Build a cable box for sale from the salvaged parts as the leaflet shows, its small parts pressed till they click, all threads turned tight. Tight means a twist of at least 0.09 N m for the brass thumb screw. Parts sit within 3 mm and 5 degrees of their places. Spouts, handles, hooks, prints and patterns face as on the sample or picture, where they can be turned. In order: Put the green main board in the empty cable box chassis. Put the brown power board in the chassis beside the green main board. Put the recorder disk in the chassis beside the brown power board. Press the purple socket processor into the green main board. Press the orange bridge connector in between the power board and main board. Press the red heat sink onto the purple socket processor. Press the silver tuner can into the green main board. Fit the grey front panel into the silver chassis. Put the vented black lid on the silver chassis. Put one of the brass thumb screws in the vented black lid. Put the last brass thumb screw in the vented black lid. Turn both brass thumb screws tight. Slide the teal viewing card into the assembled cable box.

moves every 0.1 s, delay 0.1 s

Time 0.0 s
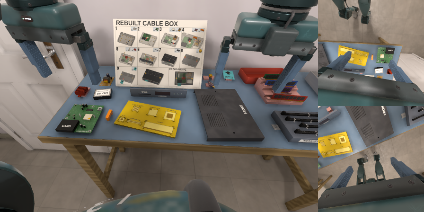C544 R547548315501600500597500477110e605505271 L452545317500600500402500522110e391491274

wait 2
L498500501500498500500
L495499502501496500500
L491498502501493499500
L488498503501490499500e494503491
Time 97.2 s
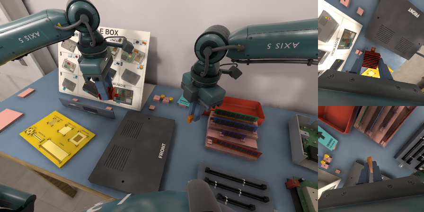C544 R527585326500600500548500412010e589514287 L459576341500600500500500400041e394537306

B501492495
B501487492
B501482489
B501478486
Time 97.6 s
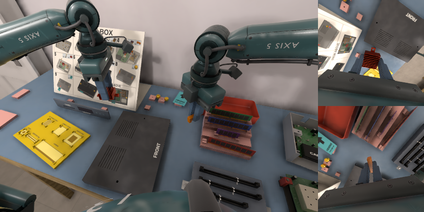C544 R527585325500600500548500412010e589514287 L459576341500600500500500400041e394537306

B501474484
B501471482
B501468480
B502466479
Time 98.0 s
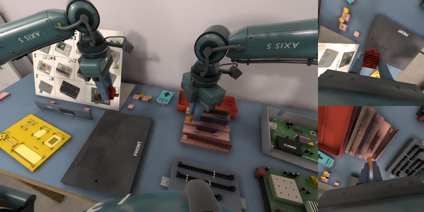C544 R527585325500600500548500412010e589514287 L459576341500600500500500400041e394537306

B502465478
B502464478
B501464477
B501464477
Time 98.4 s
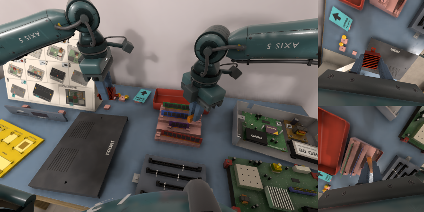C544 R527585325500600500548500412010e589514287 L459576341500600500500500400041e394537306

B501465478
B502467479
B502469481
B501472483
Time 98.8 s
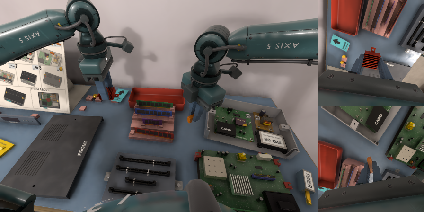C544 R527585325500600500548500412010e589514287 L459576341500600500500500400041e394537306

B501475484
B501478486
B501483489
B501487492
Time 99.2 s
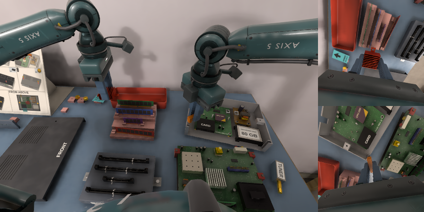C544 R527585325500600500548500412010e589514287 L459576341500600500500500400041e394537306

B501492495
hold
hold
hold
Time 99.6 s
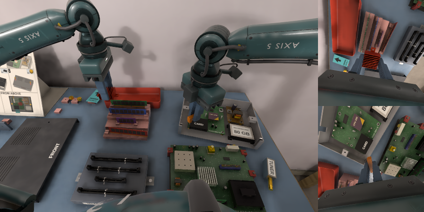C544 R527585325500600500548500412010e589514287 L459576341500600500500500400041e394537306

hold
hold
hold
hold
R512500508500508500500
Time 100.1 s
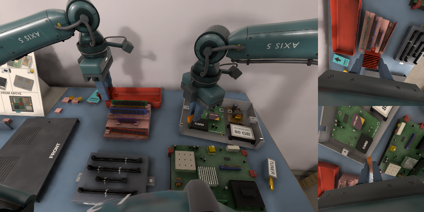C544 R527585325500600500548500412010e589514287 L459576341500600500500500400041e394537306

R525502517500517500500
R539508526500525500500
R548514532500530500500
R552514535500530500500
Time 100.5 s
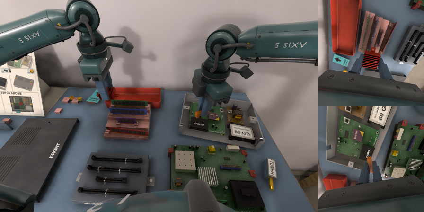C544 R540587334500600500521500402010e595517285 L459576341500600500500500400041e394537306

R552511534500526500500
R547508530500522499500
R539508524500517499500
R524511515501510499500
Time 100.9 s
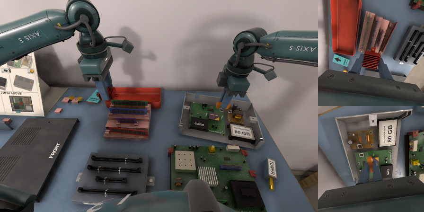C544 R562592348500600499483499401010e598523285 L459576341500600500500500400041e394537306

R511513507501504500500
R503509503
hold
R499499500500500500500
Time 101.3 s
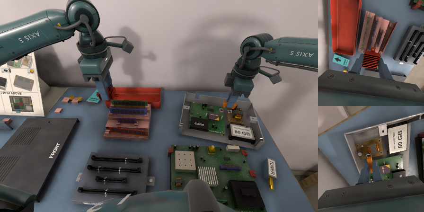C544 R567596351500600500477500403010e598525285 L459576341500600500500500400041e394537306

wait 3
R500500500
hold
hold
R500503501500500499500e496497502
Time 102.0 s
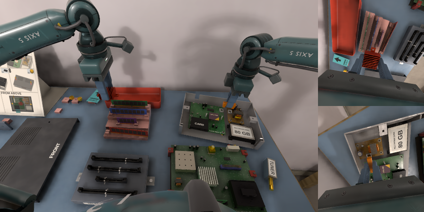C544 R567596351500600500477500403010e598525285 L459576341500600500500500400041e394537306

R500507502500501498500
R500507502
R500507501
R500504500
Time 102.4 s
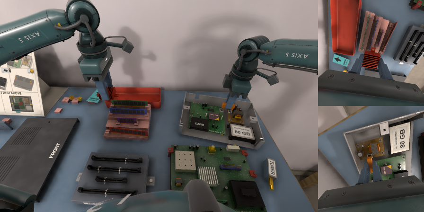C544 R567598351502600500476500403010e597525286 L459576341500600500500500400041e394537306

hold
hold
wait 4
R500501500
R500503500
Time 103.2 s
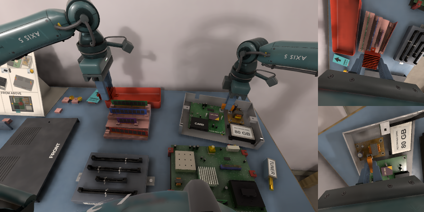C544 R567599351501600500476500403010e597525286 L459576341500600500500500400041e394537306

R500507500500499501500
R500510500
R500511500500500500500
R500510500
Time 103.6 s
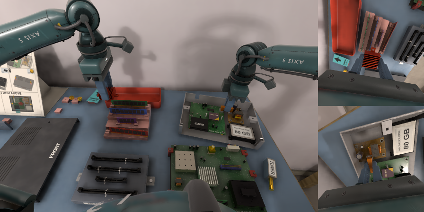C544 R567603352501600500477500403010e597527286 L459576341500600500500500400041e394537306

R500512500
R500515500
R500516500
hold
hold
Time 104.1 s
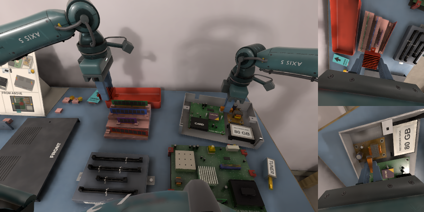C544 R567603352501600501477501403010e597528287 L459576341500600500500500400041e394537307

R500509500
R500502500
R500501500
R500500500499500500510
R500500500499500500508
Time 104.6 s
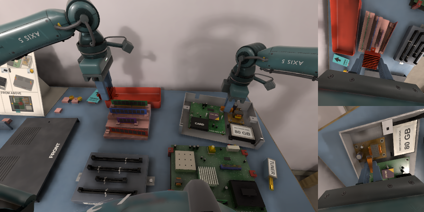C544 R567602351501600500477500403011e597527286 L459576341500600500500500400041e394537306

hold
hold
R500497499 L502500500
R500484498 L512499500500501500500
